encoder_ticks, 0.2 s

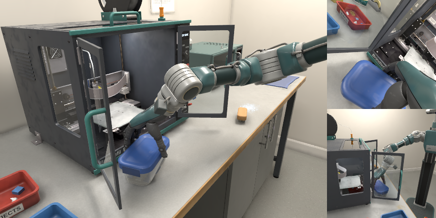R joints 46 49 -50 90 32 -73 61, 627 -299 67, 0 3 -100, 89 -45 -1, 94, tips 16 -10 124, 20 98 125, 4 99 125, -13 99 122, -28 93 108. Torso joints 709. Camera 623 263 427, -8 -92 -39, -99 10 -2
2571,2606,1480,3068,2415,1221,2739,94,16,-10,124,20,98,125,4,99,125,-13,99,122,-28,93,108,709

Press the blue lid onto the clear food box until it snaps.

2581,2613,1472,3073,2427,1220,2742,79,15,23,128,21,79,127,4,88,125,-13,95,123,-28,92,108,711
